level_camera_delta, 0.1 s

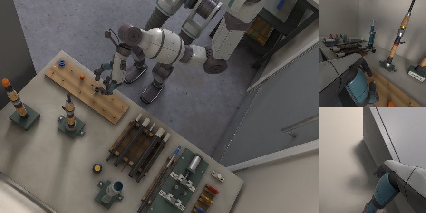R -150 474 575, 21 43 -88, -91 -25 -34, 119, tips 21 -14 152, 30 130 154, 6 130 155. L 30 1168 506, -62 74 -28, -38 3 92, 15, tips 24 -34 133, 26 -83 135, 9 -54 93. Camera 1957, 23 91 34, 97 -25 0

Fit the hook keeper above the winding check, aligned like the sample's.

R500500501500500500500t500500500 L501518505501498499499t500500500i500500500m500500500
